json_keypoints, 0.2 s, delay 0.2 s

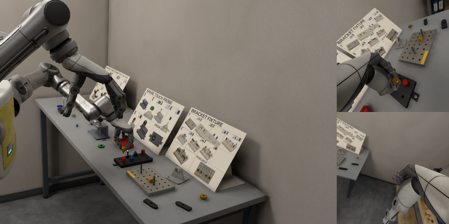R 399 -395 541, 0 0 -100, 100 0 0, 104, tips 9 -10 133, 25 112 135, 7 113 135, -11 113 131. L 566 387 99, 1 0 -100, -96 26 -1, 10, tips 16 -37 134, 26 -67 136, 6 -60 134, -11 -44 66. Base. Camera 380 -1227 815, 23 92 -31, 97 -22 7
{"right": {"points": [399.0, -395.3, 661.3, 336.9, -395.2, 541.5, 460.6, -395.2, 541.2], "thumb": [8.8, -10.0, 133.1], "index": [24.9, 112.3, 134.9], "middle": [6.5, 112.7, 135.3], "ring": [-11.4, 113.1, 131.3]}, "left": {"points": [565.3, 386.6, 218.5, 551.7, 390.8, 98.4, 580.4, 382.9, 98.6], "thumb": [16.4, -37.4, 134.1], "index": [25.6, -67.1, 136.1], "middle": [6.4, -59.7, 134.2], "ring": [-10.7, -43.7, 65.7]}, "base": [0.0, 0.0, 0.000]}

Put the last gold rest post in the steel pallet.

{"right": {"points": [399.9, -395.6, 661.0, 337.9, -395.5, 541.1, 461.6, -395.4, 540.9]}, "left": {"points": [606.1, 303.9, 245.4, 596.2, 306.5, 125.5, 615.5, 301.2, 125.4], "thumb": [17.4, -51.5, 130.0], "index": [23.8, -56.1, 132.1], "middle": [6.4, -55.7, 133.2], "ring": [-10.7, -45.0, 60.7]}}
